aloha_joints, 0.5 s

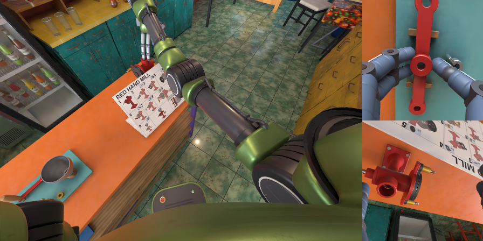R joints -18 72 46 -18 -89 -145, 785 -14 348, -9 8 -99, -93 34 11, 126, tips 0 -75 146, 12 74 147, -12 74 147. L joints 98 20 86 29 -77 121, 40 797 37, -11 13 -99, 75 66 0, 19, tips 0 19 146, 12 -17 147, -12 -18 147. Torso joints 653. Base. Camera 99 -12 782, 49 -12 -86, -23 -97 0
[1.710, 0.352, 1.510, 0.500, -1.339, 2.106, 0.15, 0.000, 0.019, 0.146, 0.012, -0.017, 0.147, -0.012, -0.018, 0.147, -0.309, 1.254, 0.800, -0.314, -1.550, -2.535, 1.00, 0.000, -0.075, 0.146, 0.012, 0.074, 0.147, -0.012, 0.074, 0.147, 0.653, 0.000, 0.000, 0.000]

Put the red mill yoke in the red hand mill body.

[1.710, 0.351, 1.510, 0.500, -1.339, 2.106, 0.00, 0.000, -0.025, 0.115, 0.012, 0.019, 0.126, -0.012, 0.019, 0.125, -0.309, 1.253, 0.800, -0.314, -1.550, -2.536, 1.00, 0.000, -0.075, 0.146, 0.012, 0.074, 0.147, -0.012, 0.074, 0.147, 0.653, 0.000, 0.000, 0.000]
